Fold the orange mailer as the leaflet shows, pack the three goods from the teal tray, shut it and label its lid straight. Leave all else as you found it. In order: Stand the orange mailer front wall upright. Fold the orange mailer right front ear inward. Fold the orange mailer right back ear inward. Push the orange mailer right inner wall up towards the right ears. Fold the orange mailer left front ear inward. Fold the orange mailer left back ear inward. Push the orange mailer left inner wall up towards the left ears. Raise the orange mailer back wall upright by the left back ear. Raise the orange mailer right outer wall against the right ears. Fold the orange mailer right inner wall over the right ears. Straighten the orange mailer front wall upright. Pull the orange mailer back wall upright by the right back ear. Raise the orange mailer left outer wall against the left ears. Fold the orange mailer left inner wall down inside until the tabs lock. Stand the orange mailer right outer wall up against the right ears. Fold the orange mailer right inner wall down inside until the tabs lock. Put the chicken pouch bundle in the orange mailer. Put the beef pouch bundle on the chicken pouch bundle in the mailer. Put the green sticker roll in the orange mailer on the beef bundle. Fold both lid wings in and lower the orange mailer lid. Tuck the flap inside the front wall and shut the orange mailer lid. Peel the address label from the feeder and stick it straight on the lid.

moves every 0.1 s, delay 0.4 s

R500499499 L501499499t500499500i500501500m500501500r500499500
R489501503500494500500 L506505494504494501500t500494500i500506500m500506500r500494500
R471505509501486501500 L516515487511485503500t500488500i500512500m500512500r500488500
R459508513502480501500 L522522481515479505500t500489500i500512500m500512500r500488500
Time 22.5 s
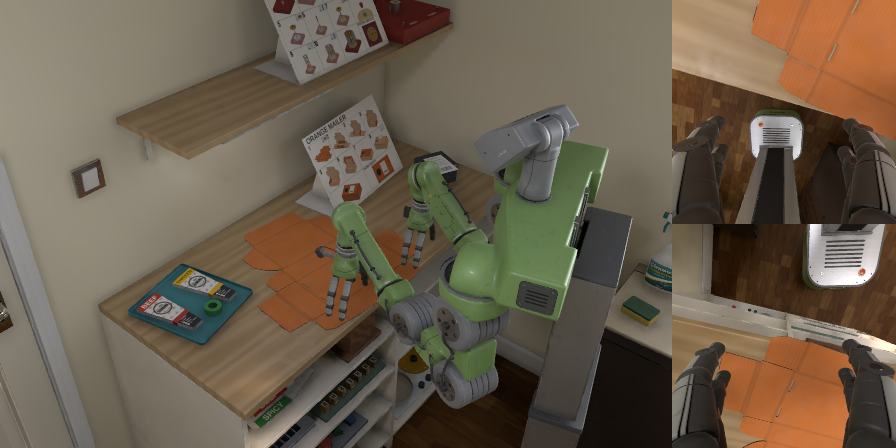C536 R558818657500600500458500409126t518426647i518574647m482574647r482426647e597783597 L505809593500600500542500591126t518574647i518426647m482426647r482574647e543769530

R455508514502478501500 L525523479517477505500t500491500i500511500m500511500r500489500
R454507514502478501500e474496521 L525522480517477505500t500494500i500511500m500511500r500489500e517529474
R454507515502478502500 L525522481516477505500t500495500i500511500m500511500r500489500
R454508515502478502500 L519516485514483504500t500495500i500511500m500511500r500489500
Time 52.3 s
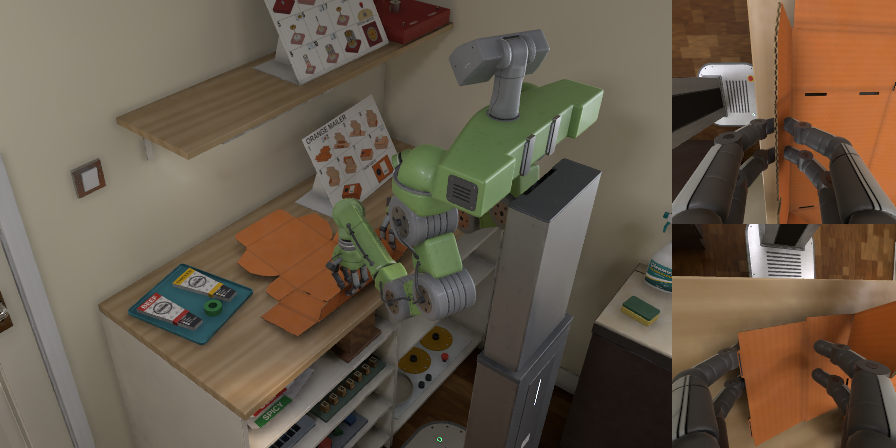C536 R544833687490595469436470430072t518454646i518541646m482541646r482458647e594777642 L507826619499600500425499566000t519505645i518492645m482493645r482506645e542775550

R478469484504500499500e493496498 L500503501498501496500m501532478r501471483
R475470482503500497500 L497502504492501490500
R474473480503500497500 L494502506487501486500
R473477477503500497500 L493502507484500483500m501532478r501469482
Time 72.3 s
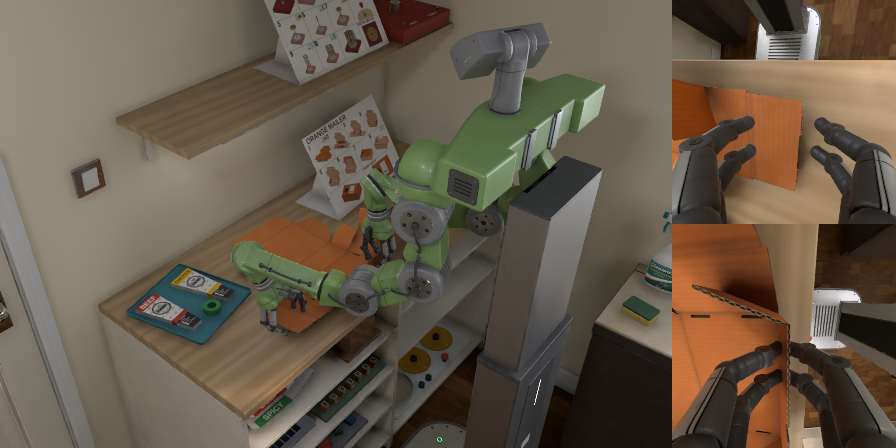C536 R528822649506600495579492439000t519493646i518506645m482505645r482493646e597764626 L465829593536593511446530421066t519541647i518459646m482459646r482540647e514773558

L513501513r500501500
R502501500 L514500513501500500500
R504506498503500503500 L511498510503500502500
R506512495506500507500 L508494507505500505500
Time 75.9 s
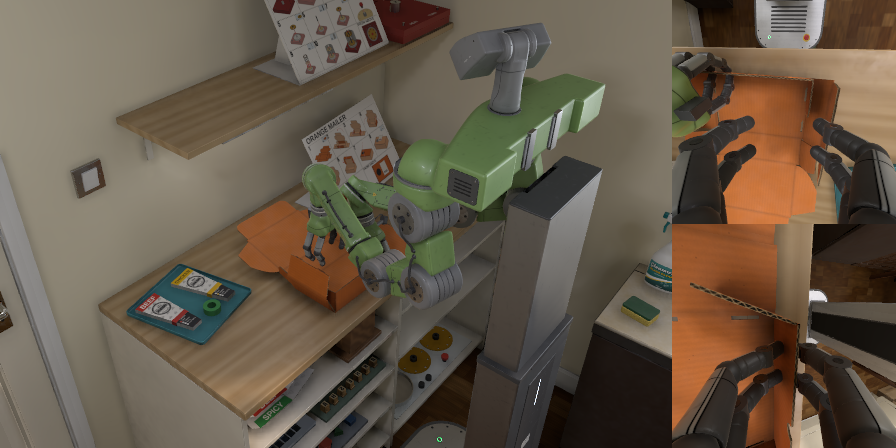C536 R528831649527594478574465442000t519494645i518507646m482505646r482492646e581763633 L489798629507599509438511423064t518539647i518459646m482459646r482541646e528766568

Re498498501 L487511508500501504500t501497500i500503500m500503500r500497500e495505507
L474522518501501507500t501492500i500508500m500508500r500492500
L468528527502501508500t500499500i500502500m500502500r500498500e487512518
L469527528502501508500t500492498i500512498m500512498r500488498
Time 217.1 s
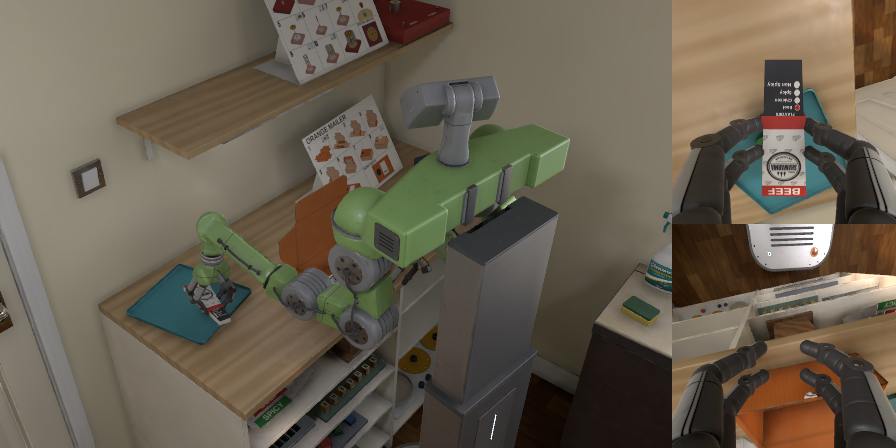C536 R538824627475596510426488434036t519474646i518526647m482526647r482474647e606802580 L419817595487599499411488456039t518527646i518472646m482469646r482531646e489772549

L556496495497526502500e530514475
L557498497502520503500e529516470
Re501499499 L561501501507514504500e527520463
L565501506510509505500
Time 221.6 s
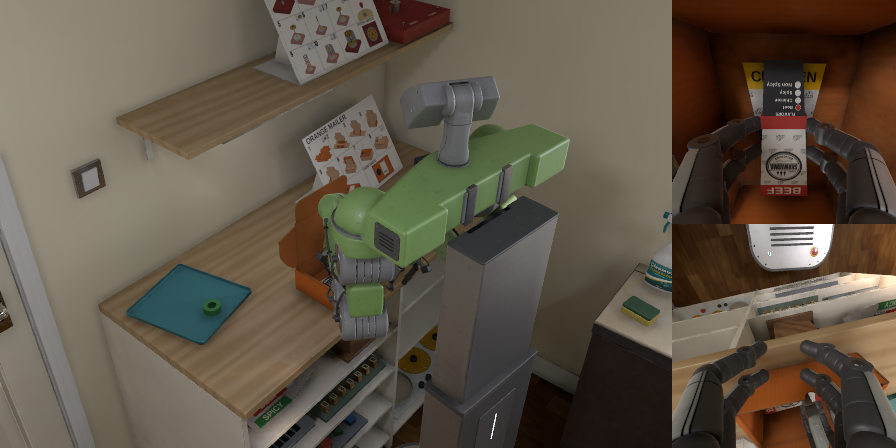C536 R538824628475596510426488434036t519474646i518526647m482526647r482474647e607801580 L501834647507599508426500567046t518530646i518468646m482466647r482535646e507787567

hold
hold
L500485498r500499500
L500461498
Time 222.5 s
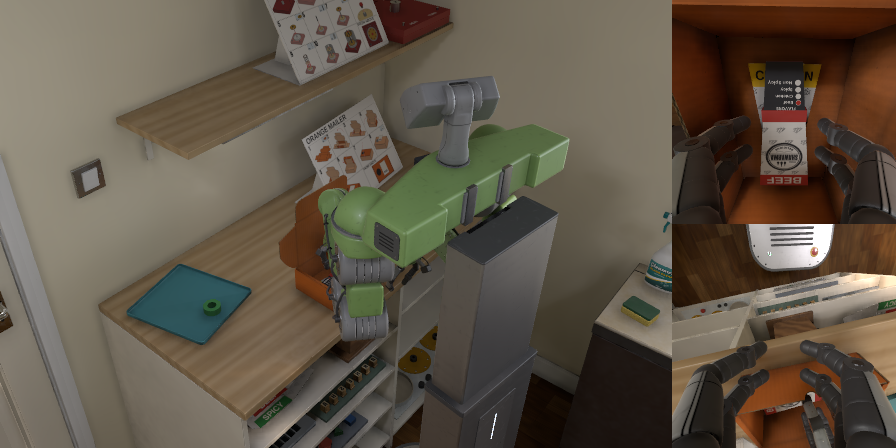C536 R538824628475596510426488434036t519474646i518526647m482526647r482474647e607801580 L501824647507599509426500567074t518545647i518455646m482455647r482546647e507782569

L461482450498469500500
L456491456497469500500
Re500501500 L452498464497470500500e493491479
L447503472497470500500
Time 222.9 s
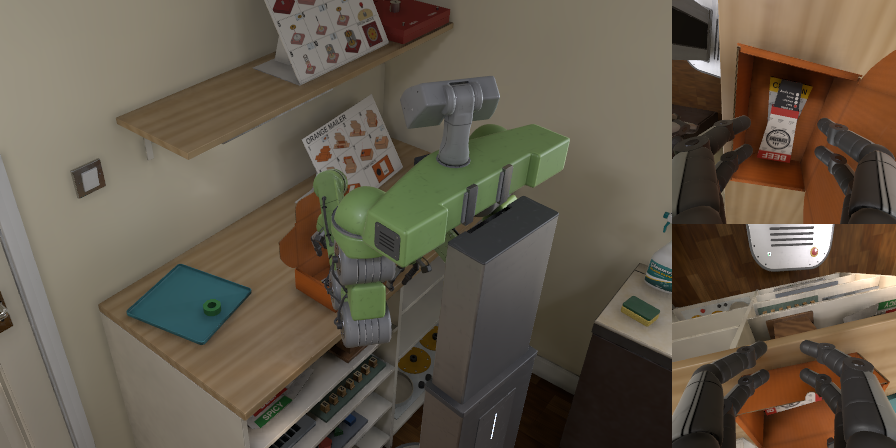C536 R538824628475596510426487434036t519474646i518526647m482526647r482474647e607801580 L493808636505599509408500540074t518545647i518455646m482455647r482545647e505776559

L442505477498469500500
L440507482498471500500
L442507485498474500500
Re500501500 L444511488498476501500e478499509
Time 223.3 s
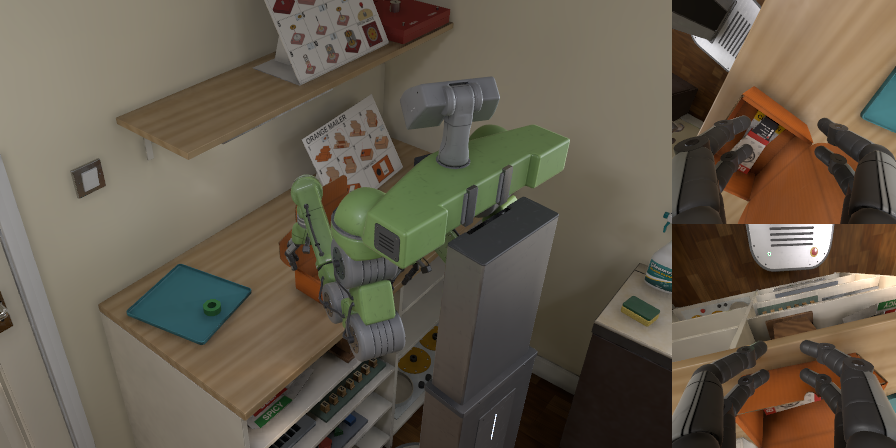C536 R538824627475596510426488434036t519474646i518526647m482526647r482474647e607801580 L477804620502600509400501503074t518545647i518455646m482455647r482545647e503774551

L445515490498477501500e477499508
L446520493499478501500e474503510
L445523496499479501500
L445527499499479501500
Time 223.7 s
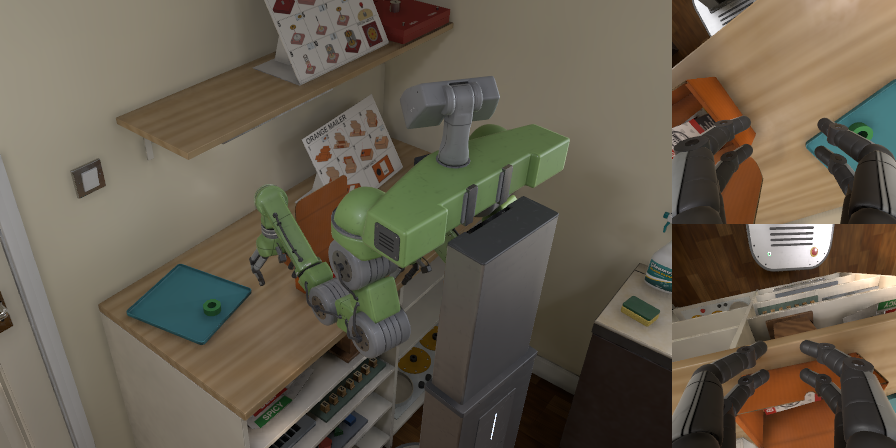C536 R538824628475596510426488434036t519474646i518526647m482526647r482474647e607801580 L450807611500600506409502459074t518545647i518455646m482455647r482545647e493775553

L444530502499479502500
L457525503500484502500
L479512502501492502500
L496502500
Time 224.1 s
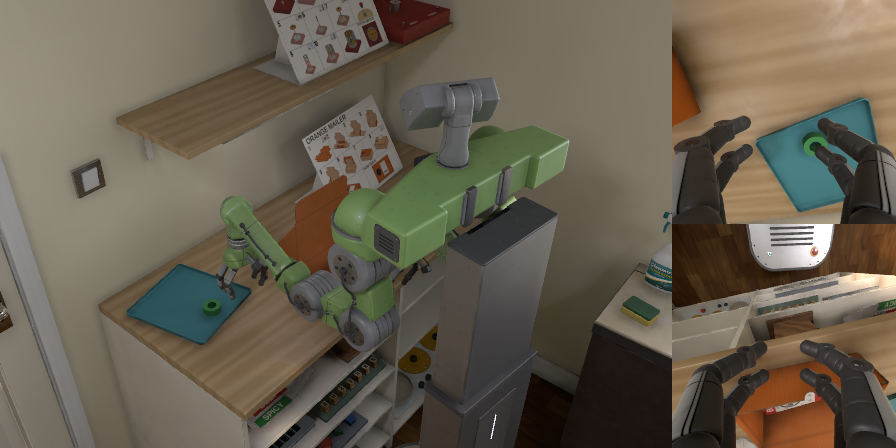C536 R538824627475596510426488434036t519474646i518526647m482526647r482474647e606802580 L428816609499600503426501433074t518545647i518455646m482455647r482545647e481776558

hold
L502499499
L501500500500500500500
L499502501t500497500i500503501m500503500r500497500
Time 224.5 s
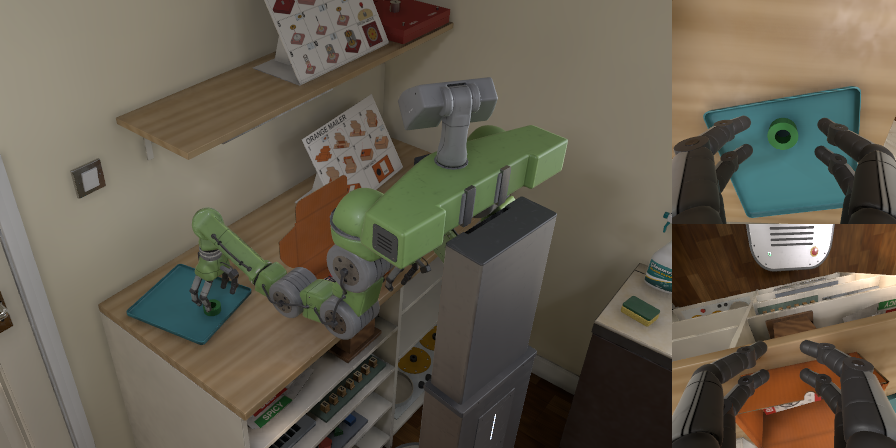C536 R538824628475596510426488434036t519474646i518526647m482526647r482474647e607802580 L413825610497600502439500420074t518545647i518455646m482455647r482545647e474778561

L493508507t500495500i500506501m500508500r500491500
L488516512t500495500m500505500r500495500
L489522511t500495500i500505500m500505500r500495500
L494526506t500495500i500505500m500505500r500495500
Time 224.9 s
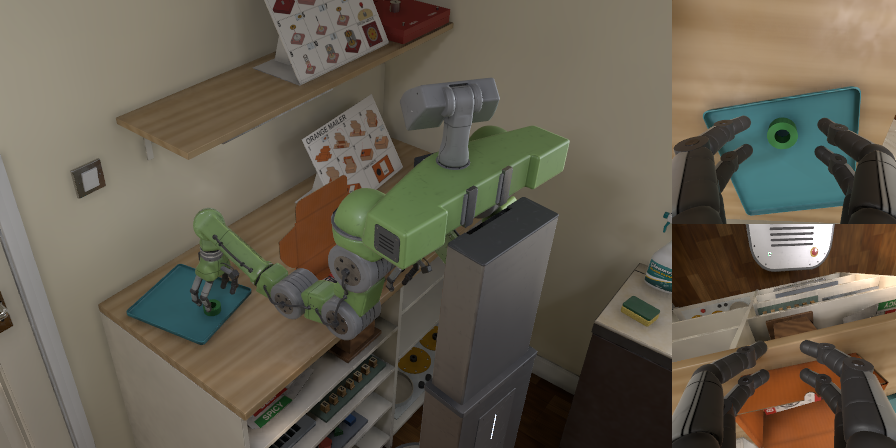C536 R538824627475596510426488434036t519474646i518526647m482526647r482474647e606802580 L413824609497600502439500420074t518545647i518455646m482455647r482545647e474778561

L498520502t500499500i500502500m500502500r500498500
L500512500t500493499i500511498m500511498r500489498
L501505499t500498500i500502500m500502500r500498500
Lt500494499i500507499m500507499r500493499
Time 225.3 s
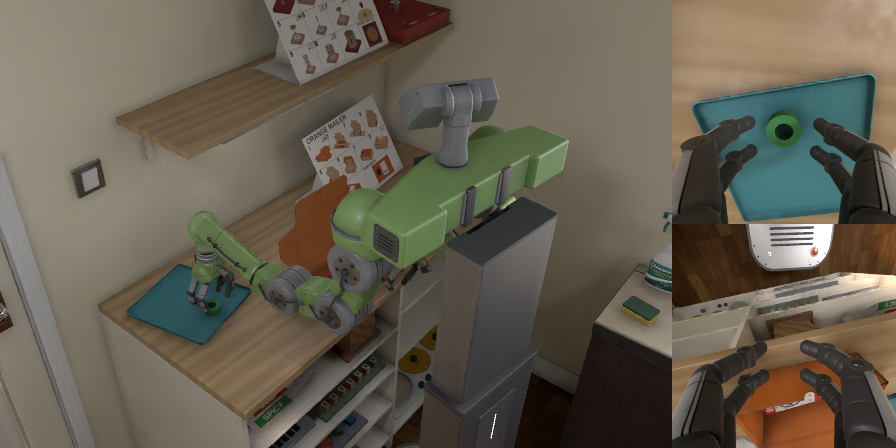C536 R538824628475596510426488434036t519474646i518526647m482526647r482474647e606802580 L409832613497600502439500420062t518539647i518461647m482461647r482539647e470779564

Lt500501501i500497501m500497501r500503501
hold
hold
Lt500501500m500498500
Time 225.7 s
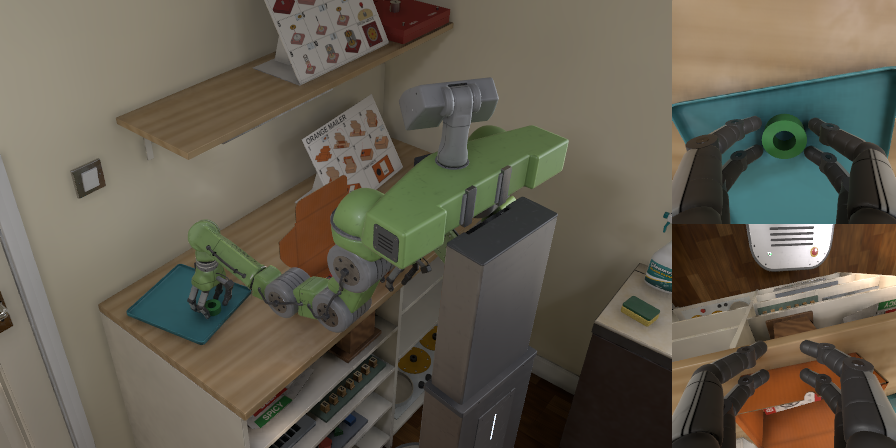C536 R538824627475596510426488434036t519474646i518526647m482526647r482474647e607802580 L409837614497600502439500420050t518534646i518467646m482468646r482532646e470781564

Lt500494500i500506500m500505500r500495500
Li500505500
Lt500494500i500506500m500505500r500495500
Lt500494500i500506500m500505500r500495500
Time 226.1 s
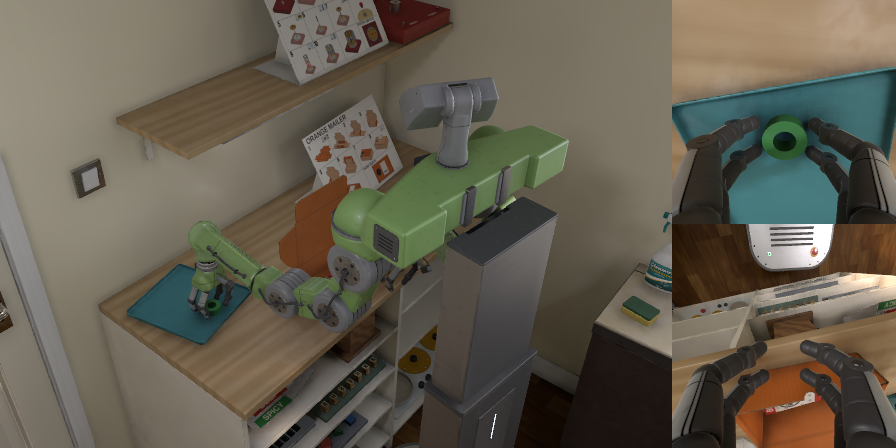C536 R538824627475596510426488434036t519474646i518526647m482526647r482474647e606802580 L409837614497600502439500420053t518535647i518465647m482466647r482534647e470781564

Lt500494500i500506500m500505500r500495500
Lt500494500i500506500m500505500r500495500
Lt500494500i500503500m500505500r500495500
Lt500499499i500501499m500505500r500500499
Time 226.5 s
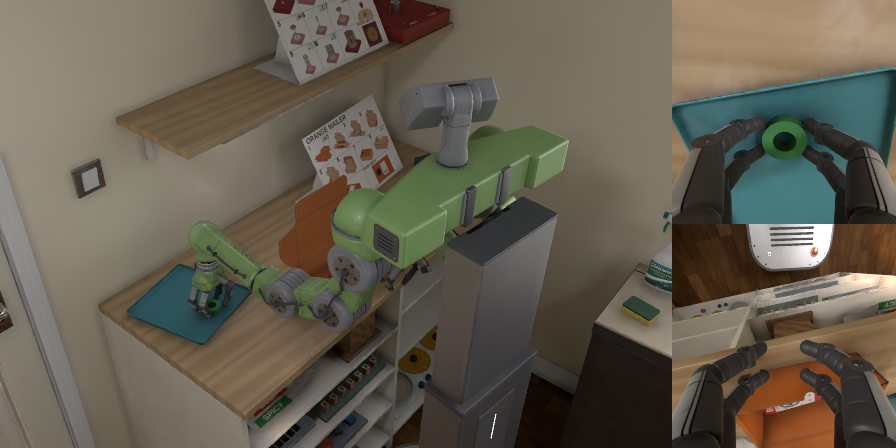C536 R538824627475596510426488434036t519474646i518526647m482526647r482474647e607802580 L409837614497600502439500420039t518527647i518472647m482471647r482529647e470781564

Lt500497499i500504499m500502500r500498500
Lt500492497i500513496m500509497r500490497
Lt500486496i500519494m500516494r500482495
Lt500484494i500522492m500521492r500478492
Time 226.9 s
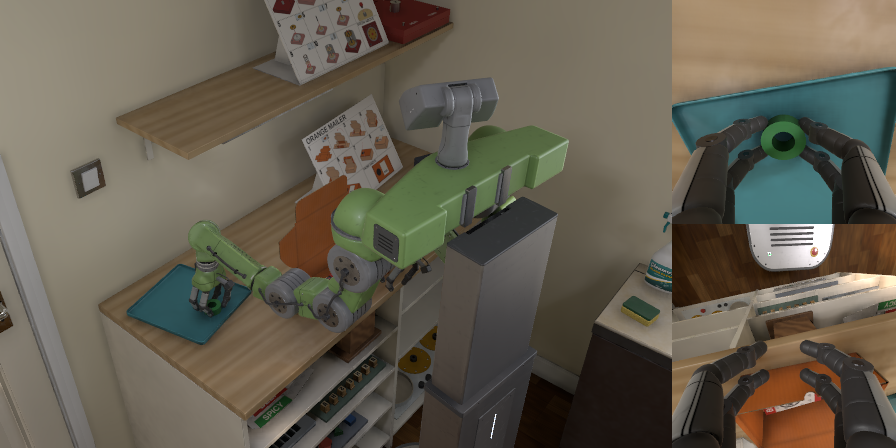C536 R538824627475596510426488434036t519474646i518526647m482526647r482474647e607802580 L409837614497600502439500420033t518523647i518474647m482476647r482526647e470781564

L501495499r500480493
L502487498t500490497i500515496m500513496r500487496
L504478497
L505470496
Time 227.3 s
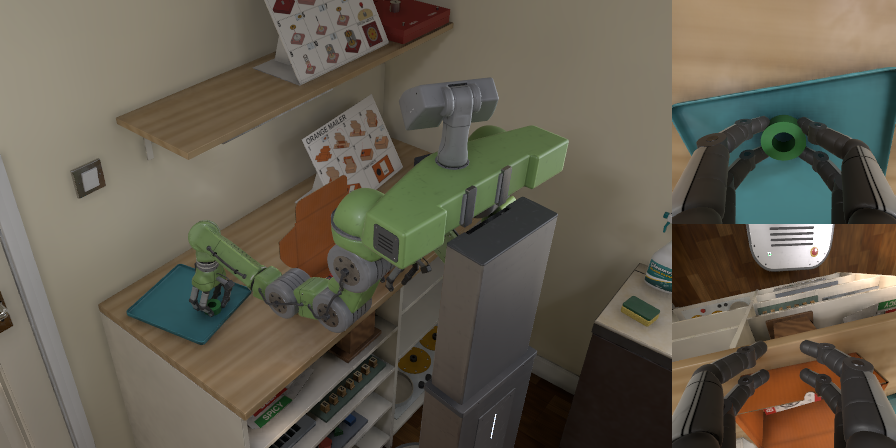C536 R538824627475596510426488434036t519474646i518526647m482526647r482474647e607802580 L409837614497600502439500420028t519521646i518477646m482478646r482523646e470781564

L505474497i500516495m500514495r500487496
L503485498t499488496i500518494m500516495r500485495
Lt499487495i500520493m500518493r500483494
Lt499490497i500515496m500513496r500488497
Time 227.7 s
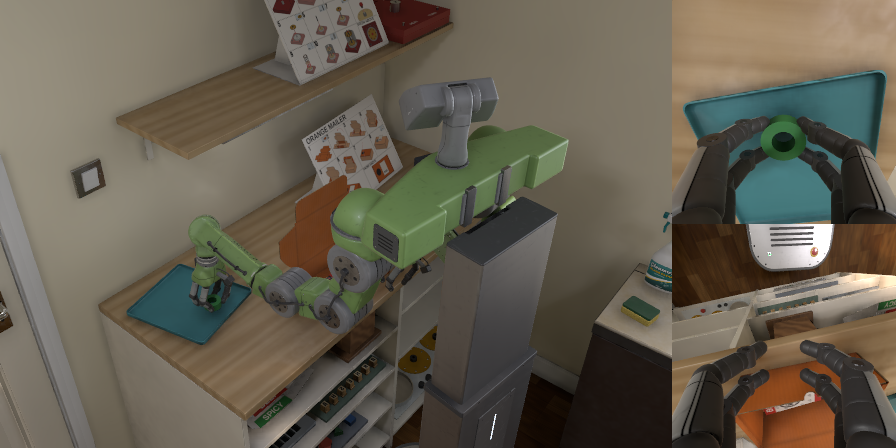C536 R538824627475596510426488434036t519474646i518526647m482526647r482474647e607802580 L410829613496600503439500421028t519521647i518476647m482478646r482523646e471779563

hold
L500499500
L504499499500502500500
L523498497501511502500
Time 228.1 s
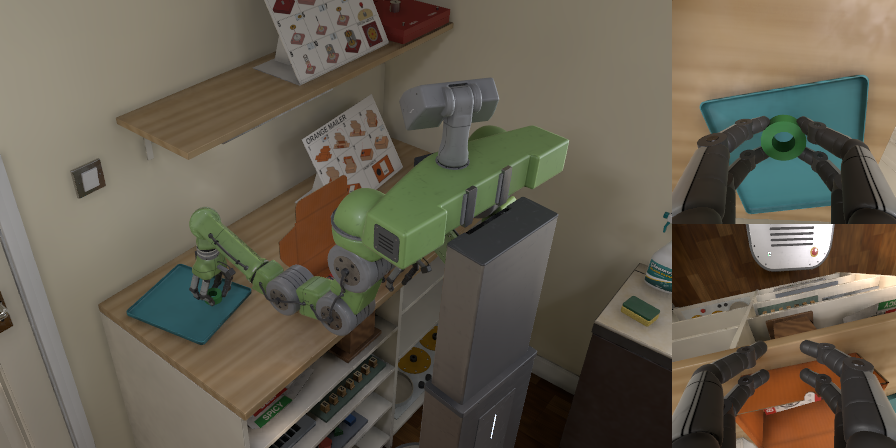C536 R538824627475596510426488434036t519474646i518526647m482526647r482474647e606802580 L410826612497600502439500420028t519521646i518477646m482478646r482523646e471778563

L544497495503521505500
L555496495504526506500t499489496i501515495m501514496r501486496
L557496494504527506500t499488495i501517494m501516495r501484495
L556497494504527506500t499486495i501520493m501518494r501482494
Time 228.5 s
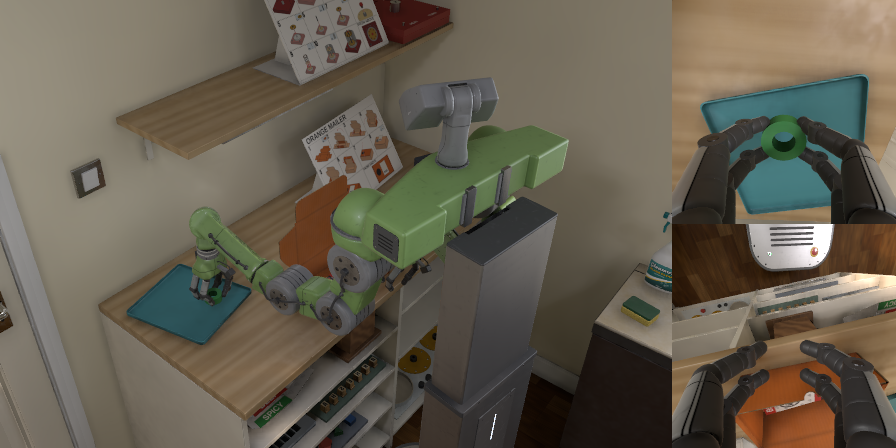C536 R538824628475596510426488434036t519474646i518526647m482526647r482474647e607802580 L413826612496600503435500424028t519521647i518477647m482478646r482523646e474779562

L551497495504526505500i501521493r501481494
L533498497502517502500t499486495i501520493r501482494
Li501520493r501482494
Lt499488496i501517494m501516495r501485495
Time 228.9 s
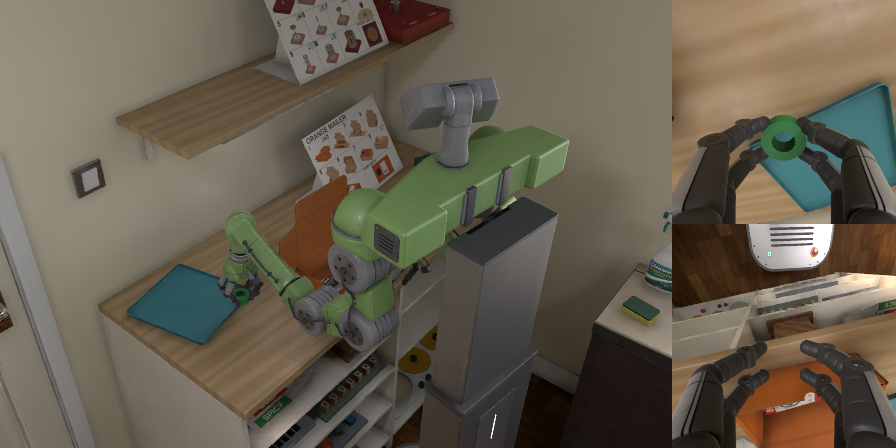C536 R538824627475596510426488434036t519474646i518526647m482526647r482474647e606802580 L436824611489599512412496454028t519521646i518477647m482478646r482523646e493787550

Lt499490497i501514496m501513496r501488496
Li501514496m501513496r501488496
Li501514496m501513496r501488496
L502499499i501514495m501513496r501488496
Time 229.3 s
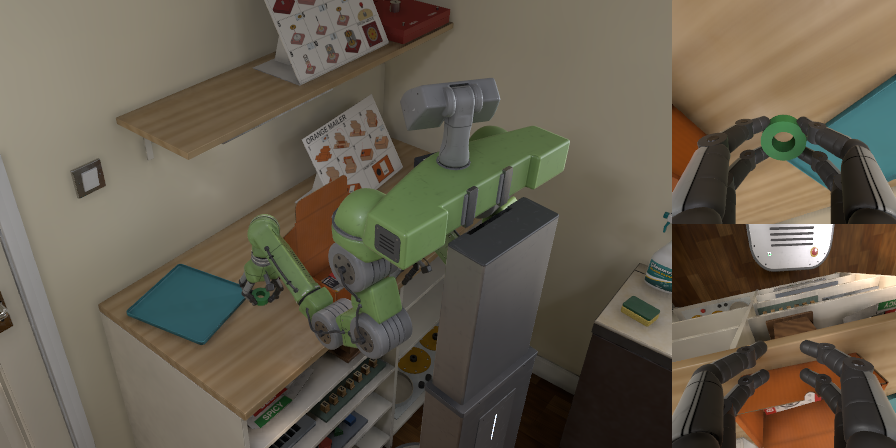C536 R538824627475596510426488434036t519474646i518526647m482526647r482474647e606802580 L444824610489598515406494467028t519521646i518477647m482478646r482522646e499789546

L502500500i501514495m501513496r501487496e502498499
Li501514495m501513496r501487496e502498499
Li501514496m501513496r501487496
Li501514496m501513496r501487496
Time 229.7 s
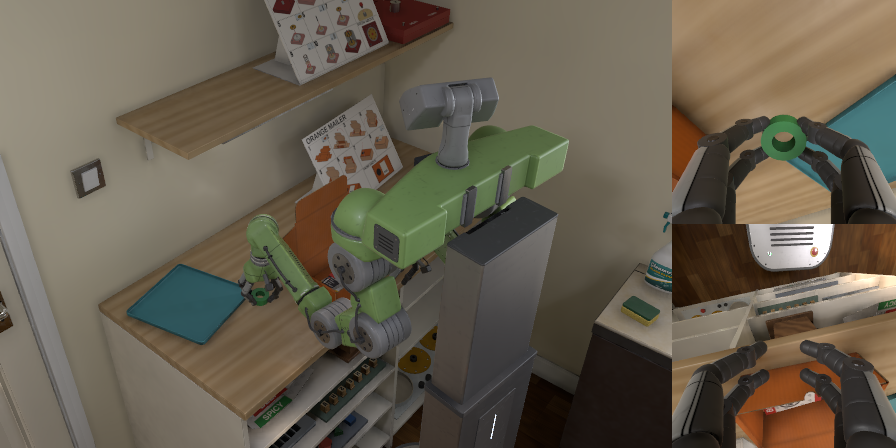C536 R538824627475596510426488434036t519474646i518526647m482526647r482474647e606802580 L444824610489598515406495467028t519521647i518477647m482478646r482523646e498789546

Li501514496m501513496r501487496
R501497499 L501497499i501514496m501513496r501487496
R501491499e501490499 L501490499i501514496m501513496r501487496e501491499
R501483499e501481499 L500482499i501514496m501513496r501487496e501482499
R501476499e501475500 L500475500i502514496m502513496r502487496e500475500
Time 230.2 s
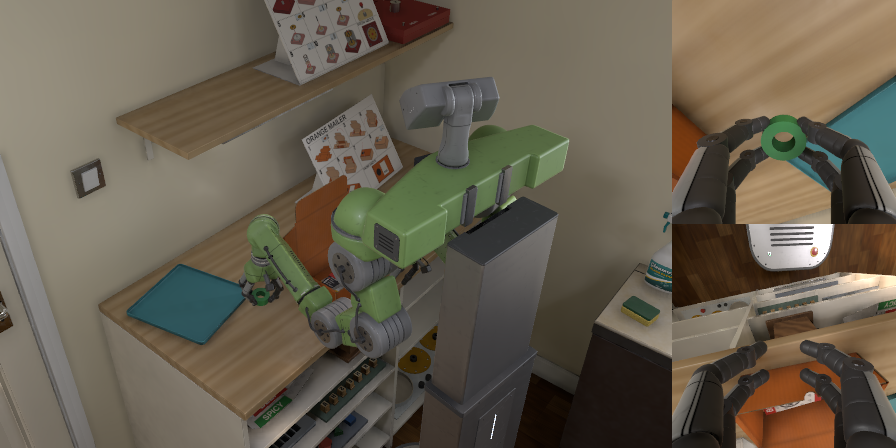C536 R538824628475596510426488434036t519474646i518526647m482526647r482474647e606802580 L444824610489598515406495467028t519521647i518477646m482478646r482523646e499788546

R501472499e499474501 L501473499i502514496m502513496r502487496e500474500
R500470499e498474501 L501470499i502514496m502513496r502487496e500474500
R500473500e499475501 L501473499i502514496m502513496r502487496e500475500
R501478500e500477500 L500477500i502514496m502513496r502487496e500477500
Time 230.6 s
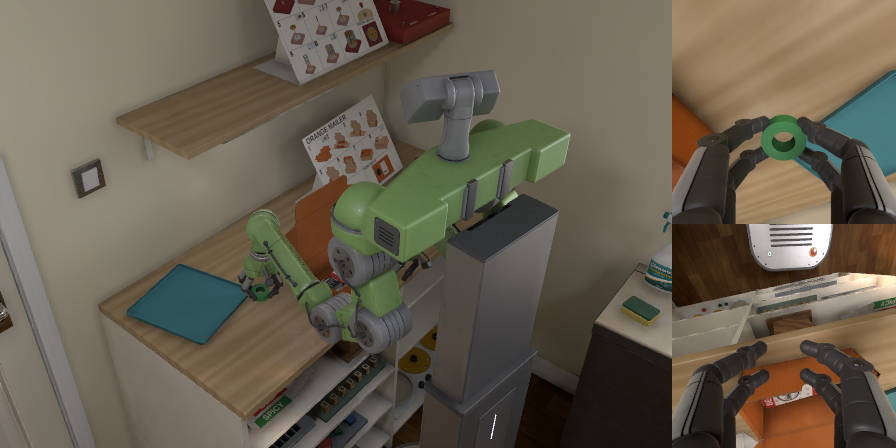C536 R538819627475596510426488434036t519474646i518526647m482526647r482474647e607798580 L444819610489598515406495467028t519521647i518477646m482478646r482523646e499784546

R501485500e502480498 L500485499i502514496m502513496r502487496e501481499
R500493499 L500493499i502514496m502513496r502487496
R500498499 Li502514496m502513496r502487496
Li502514496m502513496r502487496
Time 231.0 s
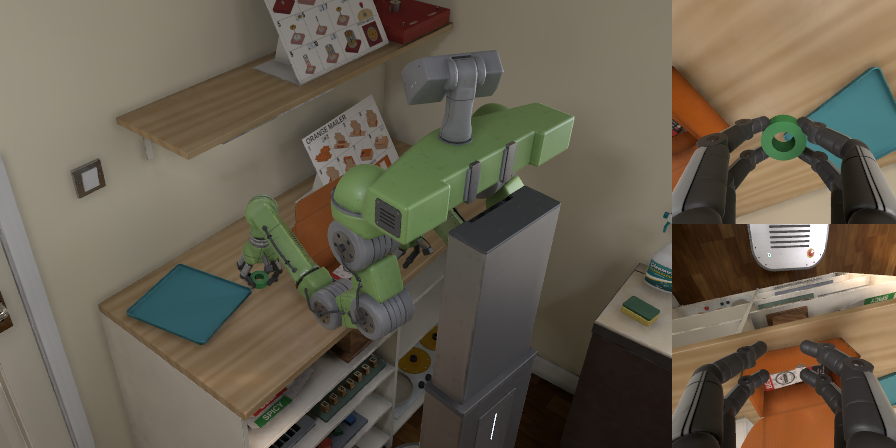C536 R538807627475596510426488434036t519474646i518526647m482526647r482474647e606787581 L444807610489598515406495467028t519521647i518477647m482478646r482523646e498773546

Li502514496m502513496r502487496
Li502514496m502513496r502487496
Li502514496m502513496r502487496 B500499501
Li502514496m502513496r502487496 B499491505
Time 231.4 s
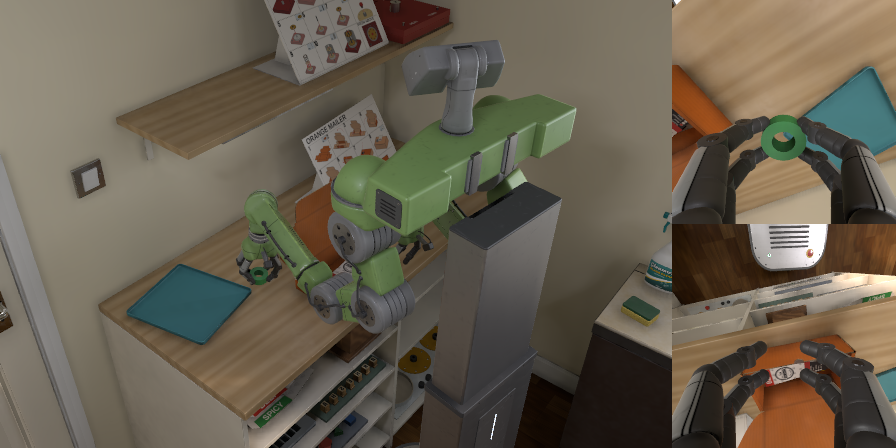C536 R538805627475596510426488434036t519474646i518526647m482526647r482474647e607782580 L444805610489598515406495467028t519521647i518477647m482478646r482523646e499769546

Li502514496m502513496r502487496 B497478511
L503498501500500501500i502514496m502513496r502487496 B494463519
Li502514496m502513496r502487496 B493452524
Li502514496m502513496r502487496 B492446527
Li502514496m502513496r502487496 B493447527
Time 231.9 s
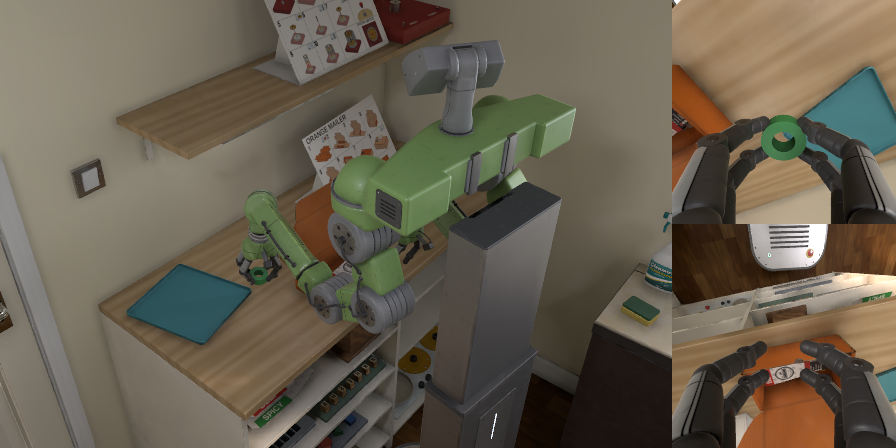C536 R538804628475596510426488433036t519474646i518526647m482526647r482474647e609782583 L445805610490598515406495466028t519521647i518477647m482478646r482523646e502768547

Li502514496m502513496r502487496 B494453524
Li502514496m502513496r502487496 B495464518
Li502514496m502513496r502487496 B497479511
Li502514496m502513496r502487496
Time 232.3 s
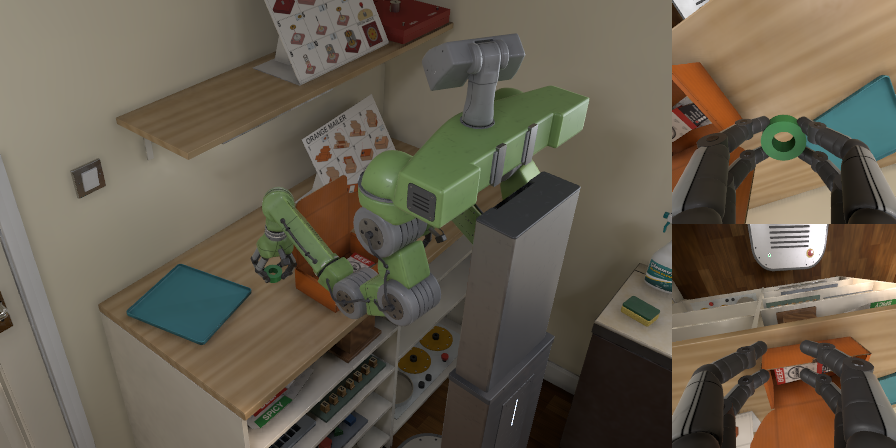C536 R551804639474596508431487429036t519474646i518526647m482526647r482474647e624782598 L459804614487598514409494460028t519521647i518477647m482478646r482523646e520769555

Li502514496m502513496r502487496
Li503514496m502513496r503487496
Li503514496m503513496r503487496
Li503514496m503513496r503487496
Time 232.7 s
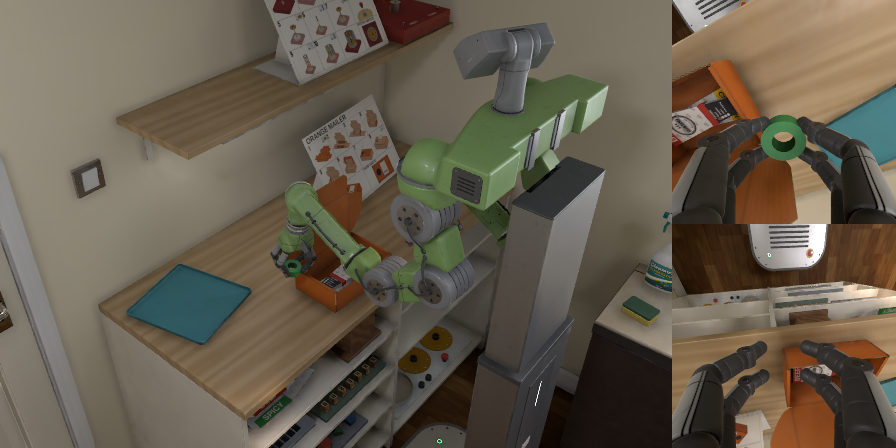C536 R558805646473596507435487425036t519474646i518526647m482526647r482474647e631782608 L467804618486598513411494455028t519521647i518477647m482478646r482523646e528769559

Li503514496m503513496r503487496
Li503514496m503513496r503487496
Li503514496m503513496r503487496
Li503514496m503513496r503487496
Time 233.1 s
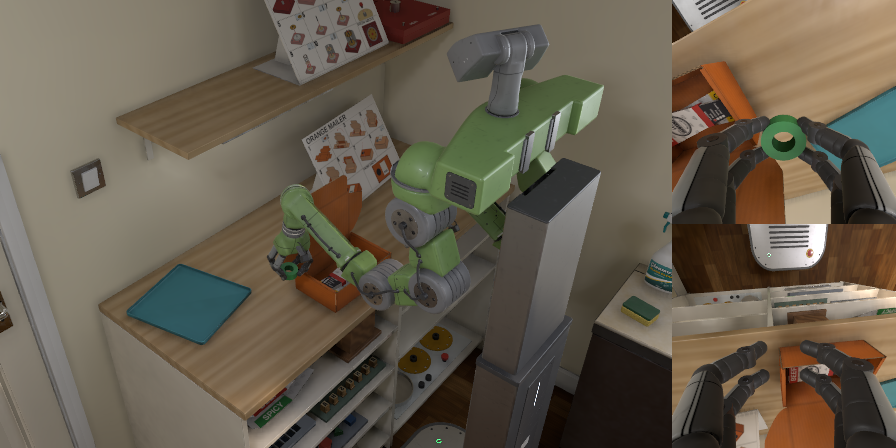C536 R555804644474596507435488425036t519474646i518526647m482526647r482474647e630782607 L465805616487598514411495456028t519521647i518477647m482478646r482523646e527769559

Li503514496m503513496r503487496
L501500500i503514496m503513496r503487496
L515501512499501499500i503514496m503513496r503487496
L533503527497502498500i503514496m503513496r503487496
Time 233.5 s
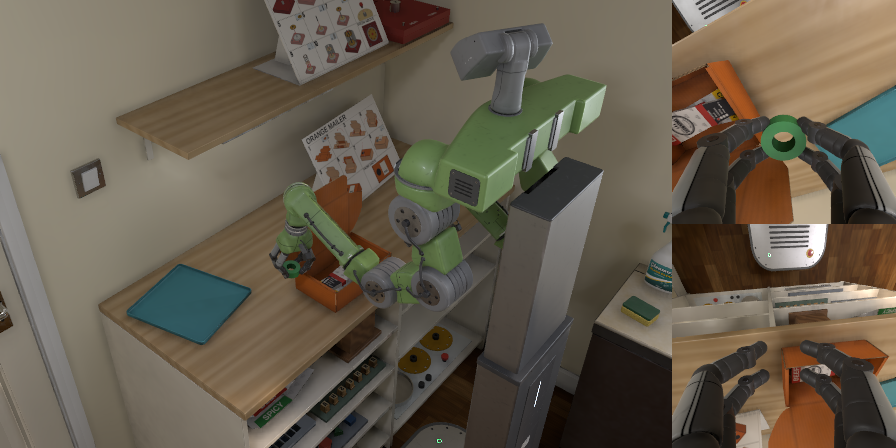C536 R557805646474596507435487425036t519474646i518526647m482526647r482474647e630782607 L466805617487598514411494456028t519521647i518477647m482478646r482523646e528769559

L544505536497503497500i503514496m503513496r503487496
L545506538497504496500t499489496i503515495m503514495r503486495
L545506538497504496500t499488496i503517495m503516495r503484495
L545505537497503496500t499486495i503519494m503518494r503482494
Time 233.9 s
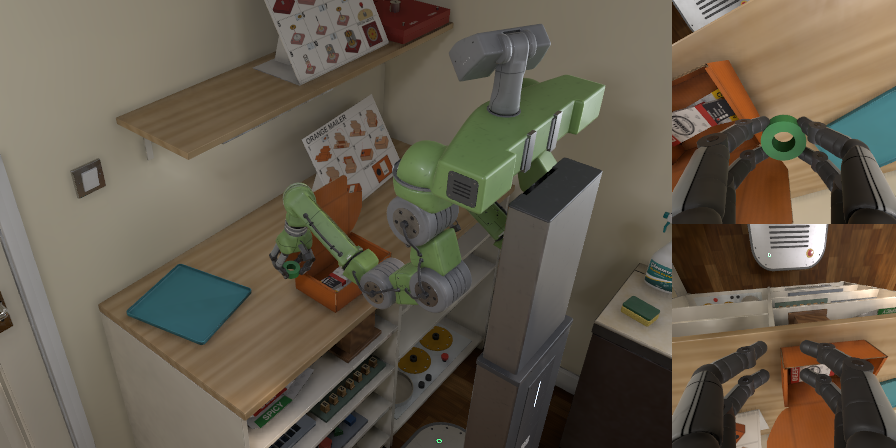C536 R556804645474596507435488425036t519474646i518526647m482526647r482474647e630782607 L469805620488598513410495456028t519521647i518477647m482478646r482523646e528768561

L544505536497503496500i503520493m503519493r503482493
L543505536497503495500i503520493m503519493r503482493
L530508525i503520493m503519493r503482493
L513511510i503520493m503519493r503482494
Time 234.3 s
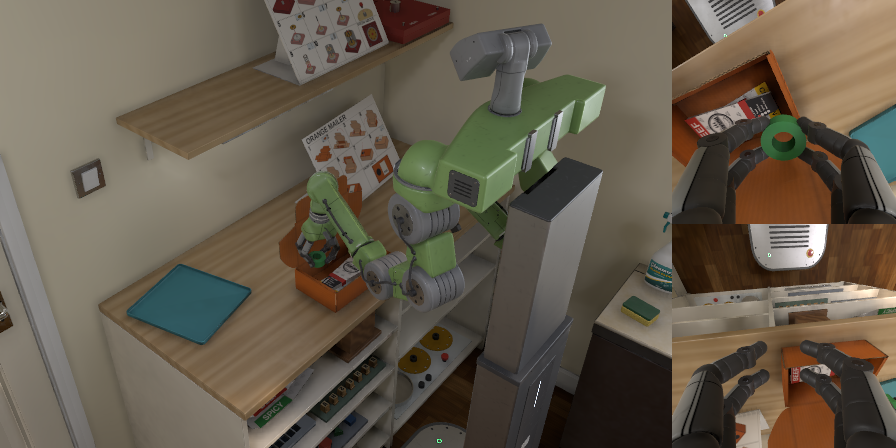C536 R556804645474596507435488425036t519474646i518526647m482526647r482474647e630782607 L488808636493599508408497461028t519521647i518477646m482478646r482523646e530768569

L502518500501501499500t499487495i503518494m503517494r503484495
L500523498t499490497i503514496m503513496r503488497
L500526498i503514496m503513496r503488497
L500526499t499489496i503515495m503514495r503487495
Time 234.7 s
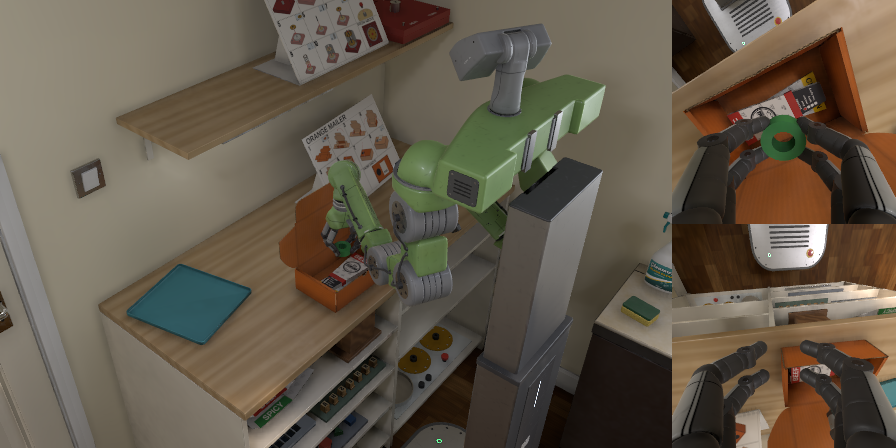C536 R556805645474596507435488425036t519474646i518526647m482526647r482474647e630782607 L502811649498600504407499464028t519520646i518477646m482478646r482522646e531768577

L500523499i503515496m503514496r503486496
L500519499t499488496i503517495m503516495r503484495
L500514499i504516495m503515495r504486495
L500510499t499490497i504514496m504513496r504488497
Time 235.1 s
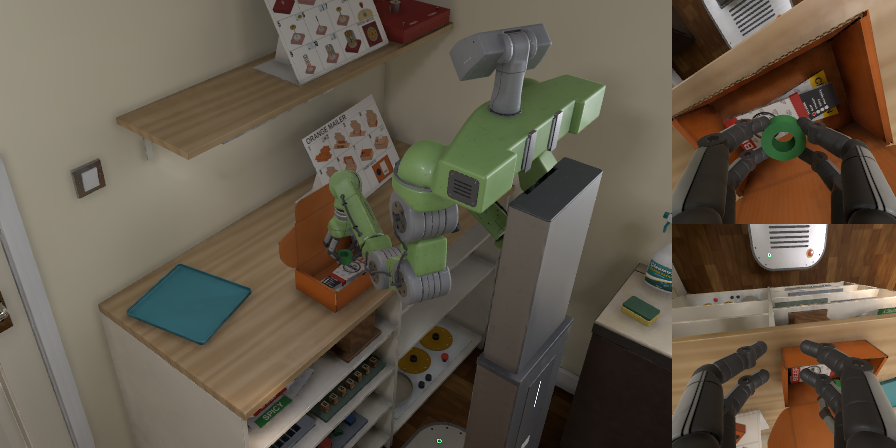C536 R556804645474596507435488425036t519474646i518526647m482526647r482474647e630782607 L502821649499600504406500465028t519521647i518477646m482478646r482523646e531772575

L500505499i504514496m504513496r504488497
Li504514496m504513496r504488497
L501500499t499490496i504514496m504513496r504487496
Li504514496m504513496r504487496
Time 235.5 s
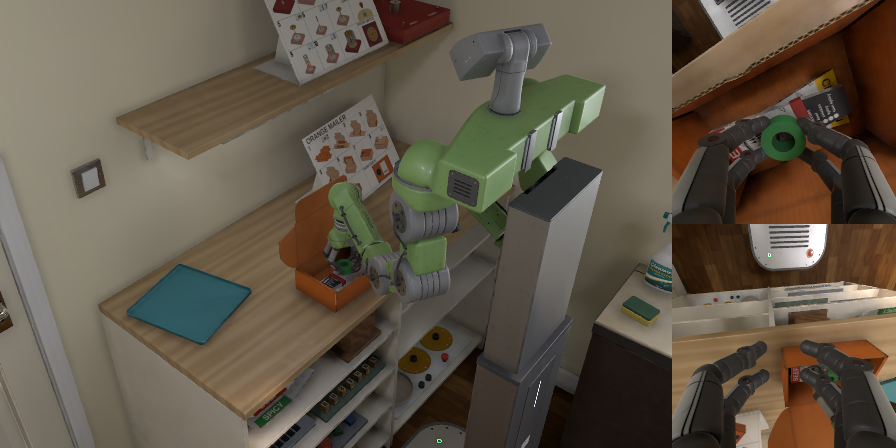C536 R556805645474596507435488425036t519474646i518526647m482526647r482474647e630782607 L502829649499600504406501465028t519521647i518477647m482478646r482522646e531774575

Rm500499500 Lt499491497i503512497m503511497r503489497
Lt500496499i501505499m501505499r501495499
Lt500501500i500499500m500499500r500501500
Lt500501500
Lt500502500i500499500m500498500r500502500
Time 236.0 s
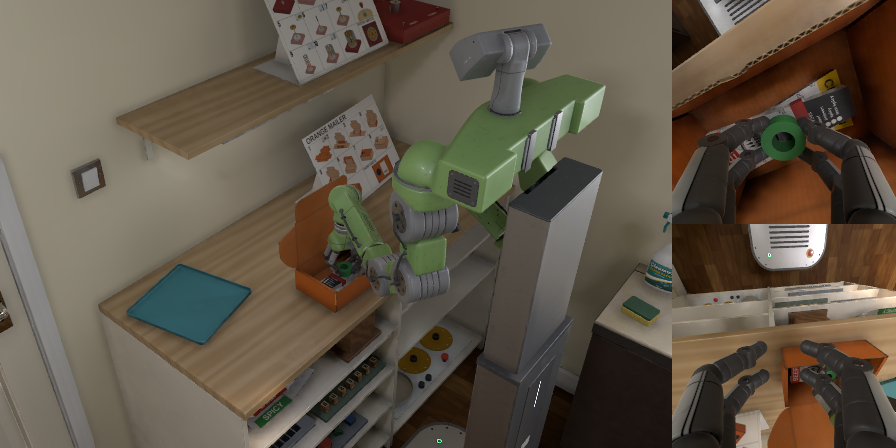C536 R556805645474596507435488425036t519474646i518526647m482526647r482474647e630782607 L502830649499600505406501465028t519521646i518477647m482478646r482523646e531775575

Lt500502500i500498500m500498500r500502500
Lt500505500i500496500m500496500r500504500
Lt499511500i500490500m500490500r500511500
Lt499510500
